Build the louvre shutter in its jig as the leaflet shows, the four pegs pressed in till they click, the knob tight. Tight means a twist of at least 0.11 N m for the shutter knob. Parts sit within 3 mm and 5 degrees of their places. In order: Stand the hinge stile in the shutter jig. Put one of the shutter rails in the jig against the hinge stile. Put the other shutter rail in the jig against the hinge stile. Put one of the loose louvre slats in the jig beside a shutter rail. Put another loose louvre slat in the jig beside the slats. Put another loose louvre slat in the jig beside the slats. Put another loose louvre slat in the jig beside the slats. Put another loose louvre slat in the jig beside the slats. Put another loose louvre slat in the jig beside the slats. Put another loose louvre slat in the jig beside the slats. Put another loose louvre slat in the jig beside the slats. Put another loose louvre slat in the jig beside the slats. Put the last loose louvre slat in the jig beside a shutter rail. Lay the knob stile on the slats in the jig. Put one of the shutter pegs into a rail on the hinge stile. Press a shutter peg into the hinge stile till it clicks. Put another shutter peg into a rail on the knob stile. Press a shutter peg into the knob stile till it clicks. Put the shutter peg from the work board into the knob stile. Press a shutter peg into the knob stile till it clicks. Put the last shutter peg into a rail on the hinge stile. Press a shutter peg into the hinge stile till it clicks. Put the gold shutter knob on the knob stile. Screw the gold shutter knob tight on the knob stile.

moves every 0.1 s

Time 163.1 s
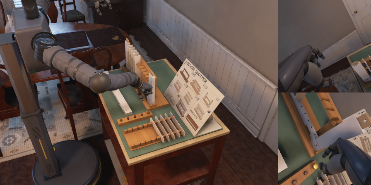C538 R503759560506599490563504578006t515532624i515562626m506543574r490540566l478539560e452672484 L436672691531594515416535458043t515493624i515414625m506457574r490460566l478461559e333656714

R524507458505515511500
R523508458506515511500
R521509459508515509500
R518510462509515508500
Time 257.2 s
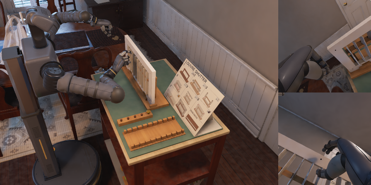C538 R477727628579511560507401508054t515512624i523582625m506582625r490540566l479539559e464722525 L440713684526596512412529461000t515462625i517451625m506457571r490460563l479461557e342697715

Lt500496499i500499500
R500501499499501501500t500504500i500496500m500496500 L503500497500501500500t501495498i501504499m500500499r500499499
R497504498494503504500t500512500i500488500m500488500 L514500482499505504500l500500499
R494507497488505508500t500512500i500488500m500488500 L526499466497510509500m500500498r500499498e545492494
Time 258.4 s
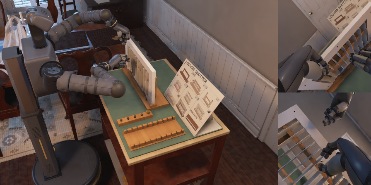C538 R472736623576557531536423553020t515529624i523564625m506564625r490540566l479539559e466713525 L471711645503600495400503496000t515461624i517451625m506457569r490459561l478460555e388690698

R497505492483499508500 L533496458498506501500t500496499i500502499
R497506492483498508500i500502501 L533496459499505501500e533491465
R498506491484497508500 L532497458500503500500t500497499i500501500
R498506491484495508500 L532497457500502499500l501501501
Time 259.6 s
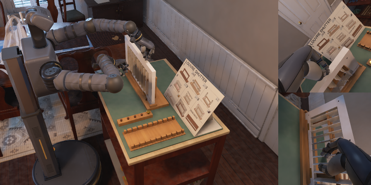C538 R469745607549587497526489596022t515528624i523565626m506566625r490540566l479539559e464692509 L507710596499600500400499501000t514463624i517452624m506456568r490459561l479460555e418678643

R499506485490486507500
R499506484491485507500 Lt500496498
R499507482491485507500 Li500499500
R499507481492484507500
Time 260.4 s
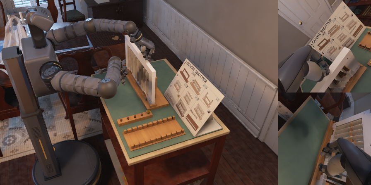C538 R468751592533594495479513597022t515528624i523565626m506566625r490540566l479539559e458689493 L508710597500600500400500500000t514463623i518452625m506456568r490459561l479460555e418678643

R500509477496482506500 Li500498500
R499509476496482506500 Li500498500
R499509475497482506500 Li500498500
R499510474498482506500 Li500498500
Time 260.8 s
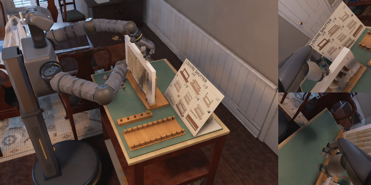C538 R468755581525597497453515587022t515528624i523565626m506566625r490540566l479539559e455693486 L508710597500600500400500500000t514463623i518452625m506456568r490459561l479460555e418678643

R500510472498482507500 Li500498500
R500511470498482507500 Li500498500
R500513468499482506500e493507490 Li500498500
R499515466499482506500e492505489 Li500498500
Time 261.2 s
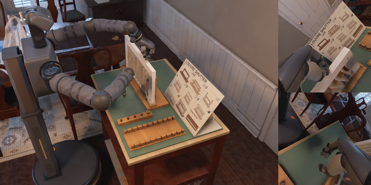C538 R468760568516599501430510571022t515528624i523565626m506566625r490540566l479539559e452697481 L508710597500600500400500500000t514463623i518452625m506456568r490459561l479460555e418678643

R499517462498483507500e493505491 Li500498500
R499519459497483507500 Li500498500
R499523456496484507500 Lt500497499i500498500
R499525456496485506500 Li500498500
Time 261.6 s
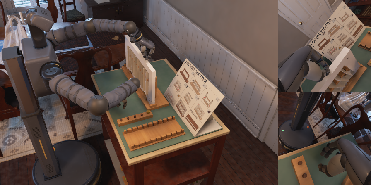C538 R467769551506600501414504551022t515528624i523565626m506566625r490540566l479539559e448700477 L508710597500600500400500500000t514463623i519452625m506456568r490459561l479460555e418678643

R499520466498488505500 Li500498500
R499513478500492503500 Li500498500
R500506490501496502500
R500502498
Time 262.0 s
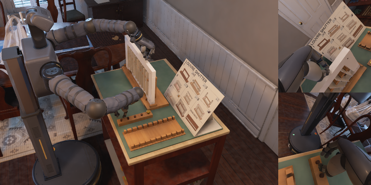C538 R467775540500600501408499540022t515528624i523565626m506566625r490540566l479539559e447702474 L508710597500600500400500500000t514463623i519452625m506456568r490459561l479460555e418678643

R500500501
hold
R500501500 Lt500496499
R500507501499500499500
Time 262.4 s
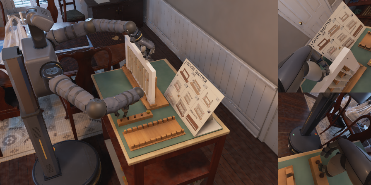C538 R467775540500600501408499540022t515528624i523565626m506566625r490540566l479539559e447702475 L508710597500600500400500500000t514463623i519452625m506456568r490459561l479460555e418678643

R500513501
R500515501
R500514500
R500511500
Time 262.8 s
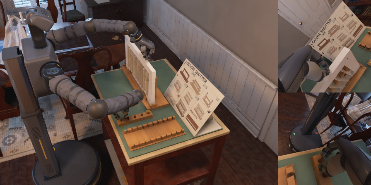C538 R467781540500600500408500540022t515528624i523565626m506566625r490540566l479539559e448704476 L508710597500600500400500500000t514463624i519452625m506456568r490459561l479460555e418678643

R500508500
R500504500
hold
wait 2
Rt500507500i500495500m500495500
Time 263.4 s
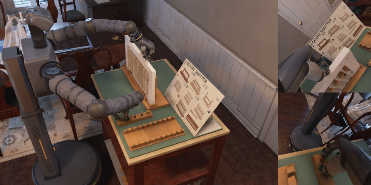C538 R467783540500600500408500540022t515528624i523565626m506566625r490540566l479539559e448705477 L507710597500600500400500500000t514463624i519452625m506456568r490459561l479460555e418678643

Rt500509500
Rt500504500i500494499m500495500
Rt500503500i500494499m500495500
Ri500497500m500498500
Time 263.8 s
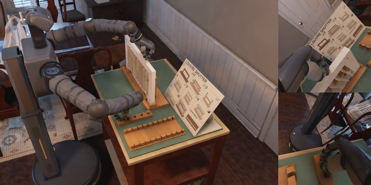C538 R467783540500600500408500540009t515535624i524559625m506560625r490540566l479539559e448705477 L507710597500600500400500500000t514463624i519452625m506456568r490459561l479460555e418678643

Rt500503499i500498499m500499499
Rt501508497i499497498m500498498r500500497l500500498
Rt501511496i499495498m500496498
Rr500500497l501500497
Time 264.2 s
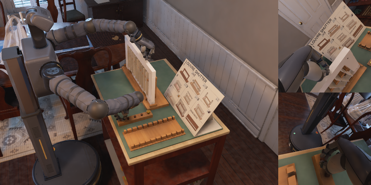C538 R467783540500600500408500540006t515537623i524558624m506558624r490540564l479539558e448705477 L508710597500600500400500500000t514463624i519452625m506456568r490459561l479460555e418678643

Rt501508498r500500497
R500499500l501501498
R500497500i499495498r500500497l500500498
R500493500t501509497i499494498m500496498l500500498e501494501
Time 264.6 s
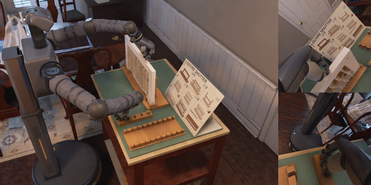C538 R467783540500600500408500540005t515538623i524558625m506558624r490540561l479540555e448705476 L508710597500600500400500500000t514463624i519452625m506456568r490459561l479460555e418678643

R499490500r500501497l500500498e499493498
R499487501
R500483500499500500500r500501498l500501498
R502481503501500496500
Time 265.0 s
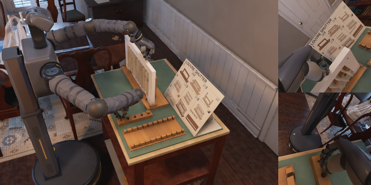C538 R467777540501600499408501540005t515538623i524558625m506558624r490541558l479540553e447702475 L508710597500600500400500500000t514463624i519452625m506456568r490459561l479460555e418678643

R503484509503501490500r500501498l500501498 Li500498500
R505490514505502485500 Li500498500
R506497517506503483500
R507503517506503482500r499501499l500501499
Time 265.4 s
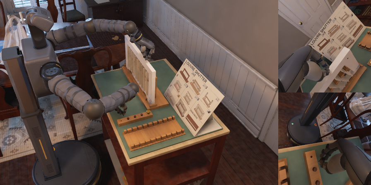C538 R470773546520598506411516542005t515538623i524558625m506558624r490542556l478541551e444701472 L507710597500600500400500500000t514463624i519452625m506456568r490459561l479460555e418678643

R508505517505502482500
R507506516505502483500
R507507516506501483500
R507507516506501482500e498499498
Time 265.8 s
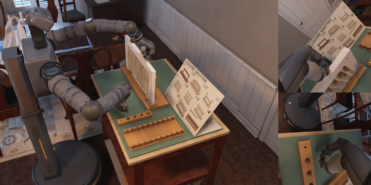C538 R474775553545588512419535547005t515538623i524558625m506558624r490542556l478542550e443702470 L508710597500600500400500500000t514463624i519452625m506456568r490459561l479460555e418678643

R507507515506501482500
R508507515506501482500
R509508514506501483500 Lt500497499
R510507515507500483500
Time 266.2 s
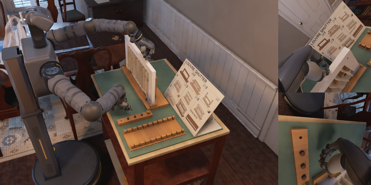C538 R478778560567572519431550552005t515538623i524558625m506558624r490542556l478542550e443703470 L508710597500600500400500500000t514463624i519452625m506456568r490459561l479460555e418678643

R511506514507500483500
R512505514507499483500 L500504500
R514504514507499483500 L499511500
R518503514508499483500 L500515500
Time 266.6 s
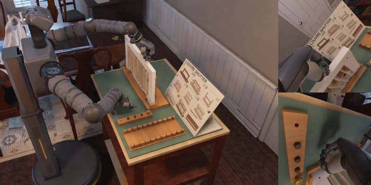C538 R484779567582551526444560558005t515538623i524558625m506558624r490542556l478542550e444707472 L507712597500600500400500501000t514463624i519452625m506456568r490459561l479460555e418679644

R522502514509498483500 L501515501
R525501514509497483500 L501514500
R527501513509498484500 L501514500
R526501511508498486500 L502517500t501493498i500502498
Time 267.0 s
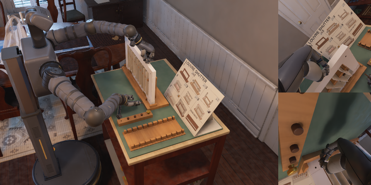C538 R494778573590526534457563565005t515538623i524558625m506558624r490542556l478542550e444715474 L507716597501600500400501500000t514462623i519452625m506456568r490459561l479460555e419681645

R522503508506499488500 L503517501t502488497i501508496m500499498r500499498l500500499
R517504504503500492500 L504517501i501509496m500500497r500500497l500500498
Li501509496r500499497
Lt503489497i500509496m500500497r500499497l500499498
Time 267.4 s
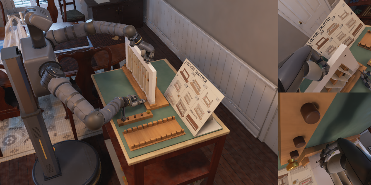C538 R500778576592513536464564568005t515538623i524558625m506558624r490542556l478542550e443722475 L507716597501600500400501500000t513459622i520452625m506456566r490458558l478460553e419682645

Ll500499498
hold
R504502501500500500500 Lt503488497m500499499r499499499
Li500510496
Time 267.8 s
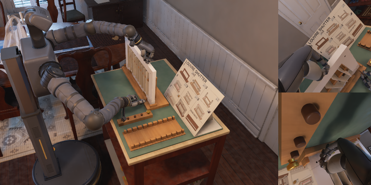C538 R500778576592512536465564568005t515538623i524558625m506558624r490542556l478542550e443722475 L507716597501600499400501500000t513460623i520452625m506456564r490457556l478459551e419682645

R506502502
R508502502500501501500
R509502502500501502500
R509503502 Lt503491498i498510496
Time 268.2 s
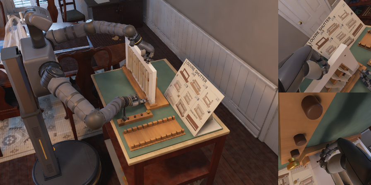C538 R502778576593513535465564568005t515538623i524558625m506558624r490542556l478542550e444722476 L507716597501600499400501500000t513458623i521451625m506455563r490457556l478458551e419682645

R509503503
R508503502 Lt503493498i498509496
R507503502 Lt504496499i499506498m500500501r500501501l501500501
R507503502 Lt504498499i499505498m500501503r500501503l501501502
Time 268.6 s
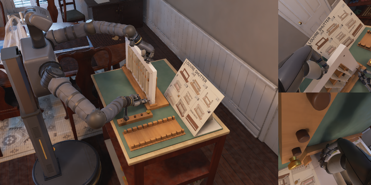C538 R504779577593513536464564568005t515538623i524558625m506558624r490542556l478542550e445722477 L507716597501600499400501501000t511457623i518451625m506455563r490457556l478458551e419682645

Lt504496499i500506498m500501504r500501503l501501503
Lt505494499i501508497
R503502501 Lt506491498i502510496m501500500l501500500
Lt506489497i502511495m500499498r500500498l500499498
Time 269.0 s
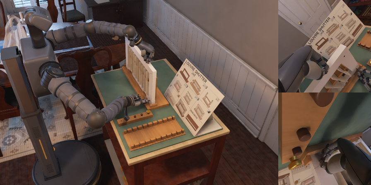C538 R504779577593513536464564568005t515538623i524558625m506558624r490542556l478542550e445722478 L507716596501600500400501501000t511458623i518451625m506456567r490458559l479459554e419682645

Lm500500497r500499497
Li501512495m500500497
R504503501
R505504502
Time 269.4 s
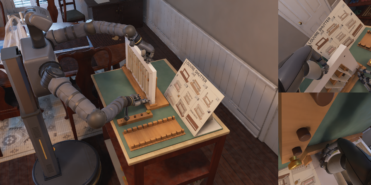C538 R505779577593513536464564568005t515538623i524558625m506558624r490542556l478542550e445722478 L507716596502600499400502500000t511458623i518451625m507456563r490457557l478459552e419682645

R505505502
hold
R504503501
hold
